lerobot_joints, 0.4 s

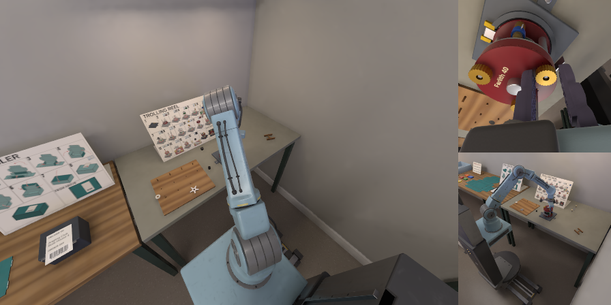R joints 18 46 -23 89 6 58 -17, 548 -301 915, 0 0 -100, -73 -68 0, 25. Torso joints 521. Base. Camera 5 135 1512, 57 -44 -70, -61 -79 0
{"j1.pos": 17.5, "j2.pos": 46.0, "j3.pos": -22.9, "j4.pos": 88.7, "j5.pos": 6.1, "j6.pos": 58.0, "j7.pos": -16.8, "grip.pos": 35, "t1.pos": 520.7, "forward.pos": 0.0, "left.pos": 0.0, "turn_left.pos": 0.0}

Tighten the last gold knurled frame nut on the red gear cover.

{"j1.pos": 27.1, "j2.pos": 42.9, "j3.pos": -7.4, "j4.pos": 91.5, "j5.pos": -7.1, "j6.pos": 53.7, "j7.pos": -58.9, "grip.pos": 35, "t1.pos": 520.7, "forward.pos": 0.0, "left.pos": -0.1, "turn_left.pos": 0.0}
